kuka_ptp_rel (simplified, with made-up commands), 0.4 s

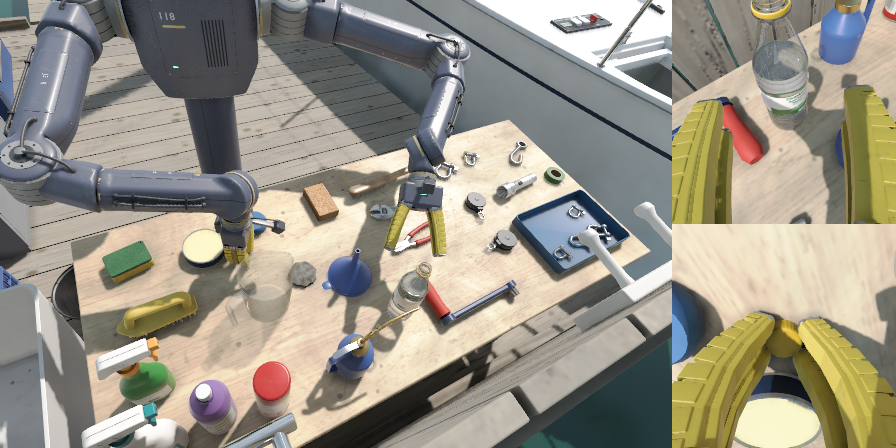R joints 81 13 -97 96 -130 99 -15, 536 33 909, 0 0 -100, 94 -34 0, 18. L joints 69 72 -80 108 -140 32 -150, 684 410 1050, 82 -29 -50, -33 -94 0, 90. Camera 1052 39 1748, -54 24 -80, 25 96 12

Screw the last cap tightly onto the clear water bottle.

R: PTP_REL {A1 -0.02, A2 -0.02, A3 0.00, A4 -0.12, A5 0.04, A6 -0.02, A7 -0.08}
R: GRIP(10.3)
L: PTP_REL {A1 -0.40, A2 -1.40, A3 -0.15, A4 -1.76, A5 -0.24, A6 -0.64, A7 0.07}
L: GRIP(90.1)
